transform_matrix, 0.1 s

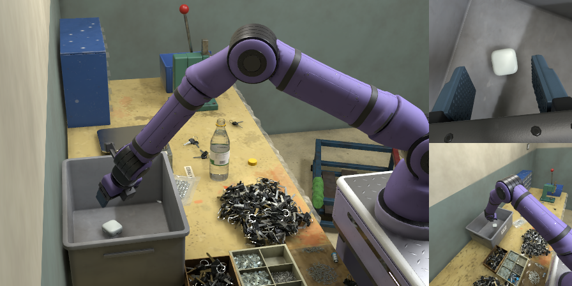R 945 -392 139, 27 -49 -83, -87 -50 2, 64. Camera 1005 962 1060, -21 -85 -49, -97 23 3
matrix: 0.420 -0.868 0.265 0.945 -0.716 -0.496 -0.491 -0.392 0.558 0.016 -0.830 0.139; gripper: 0.064

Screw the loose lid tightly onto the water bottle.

matrix: 0.417 -0.876 0.241 0.936 -0.746 -0.482 -0.461 -0.386 0.520 0.013 -0.854 0.200
